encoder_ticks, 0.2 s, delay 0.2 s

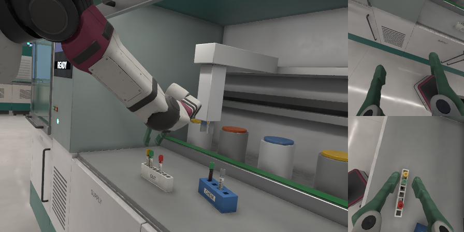R joints 29 39 63 -117 74 128, 559 -294 151, 43 38 -82, 67 -74 0, 31. L joints 5 62 59 -65 67 -52, 453 453 193, 58 -51 -63, -32 -86 41, 100. Torso joints 862. Camera -369 -489 360, 98 13 -12, 14 -99 9
2380,2486,2767,712,2891,3502,31,2099,2751,2716,1307,2805,1451,100,862

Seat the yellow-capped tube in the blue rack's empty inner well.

2402,2436,2666,686,2835,3438,9,2098,2751,2717,1309,2804,1451,100,862
